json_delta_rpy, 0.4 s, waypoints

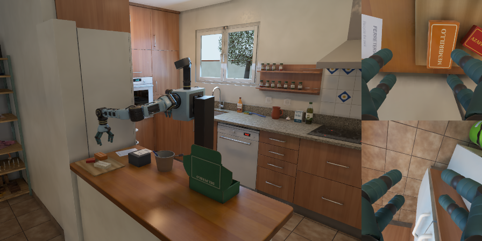R 368 -227 1136, 1 -2 -100, 0 100 -2, 46, tips 18 -31 131, 19 31 131, -19 31 131, -19 -31 131. L 455 510 1068, 0 -2 -100, 24 97 -2, 69, tips 19 42 131, 19 -43 131, -19 -42 131, -19 42 131. Base. Camera -895 1681 1627, 50 -83 -23, -86 -51 -1

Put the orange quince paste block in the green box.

{"right": {"position": {"x": 0.5, "y": 0.4, "z": -0.1}, "rotation": {"roll": 0.0, "pitch": 0.1, "yaw": 0.0}, "thumb": {"thumb_x": 0.0, "thumb_y": -0.2, "thumb_z": 0.0}, "index": {"index_x": 0.0, "index_y": -0.5, "index_z": 0.3}, "middle": {"middle_x": 0.0, "middle_y": -0.4, "middle_z": 0.0}, "ring": {"ring_x": 0.0, "ring_y": 0.1, "ring_z": 0.1}}, "left": {"position": {"x": 12.2, "y": 39.5, "z": -9.9}, "rotation": {"roll": 1.0, "pitch": -0.1, "yaw": -0.6}, "thumb": {"thumb_x": 0.0, "thumb_y": 0.2, "thumb_z": 0.0}, "index": {"index_x": 0.0, "index_y": 0.0, "index_z": 0.2}, "middle": {"middle_x": 0.0, "middle_y": -0.4, "middle_z": 0.0}, "ring": {"ring_x": 0.0, "ring_y": 0.3, "ring_z": 0.0}}, "base": {"forward": 0.0, "left": -0.1, "turn_left": 0.0}}
